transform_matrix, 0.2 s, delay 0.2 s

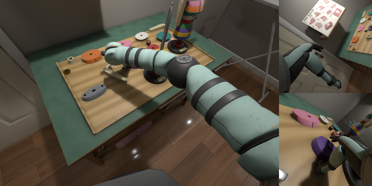R 712 -122 12, 17 -7 -98, 62 -77 17, 81, tips 12 10 91, 21 114 88, 4 118 95. L 418 374 462, 18 -2 -98, -98 9 -18, 81, tips 13 22 97, 18 -100 98, 3 -101 99. Base. Head -14 43. Camera 188 -18 508, 54 -18 -82, -24 -97 6
right matrix: 0.767 0.618 0.171 0.712 0.636 -0.768 -0.075 -0.122 0.086 0.166 -0.982 0.012; gripper: 0.081; thumb: 0.012 0.010 0.091; index: 0.021 0.114 0.088; middle: 0.004 0.118 0.095
left matrix: -0.088 -0.980 0.177 0.418 -0.996 0.085 -0.020 0.374 0.004 -0.178 -0.984 0.462; gripper: 0.081; thumb: 0.013 0.022 0.097; index: 0.018 -0.100 0.098; middle: 0.003 -0.101 0.099
base: 0.000 0.000 0.000
head: -0.251 0.749

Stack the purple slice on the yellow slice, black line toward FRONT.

right matrix: 0.768 0.617 0.173 0.712 0.635 -0.768 -0.078 -0.123 0.085 0.170 -0.982 0.009; gripper: 0.076; thumb: 0.013 0.009 0.091; index: 0.019 0.095 0.100; middle: 0.003 0.093 0.106
left matrix: -0.087 -0.980 0.177 0.419 -0.996 0.085 -0.019 0.374 0.004 -0.178 -0.984 0.462; gripper: 0.080; middle: 0.003 -0.100 0.099
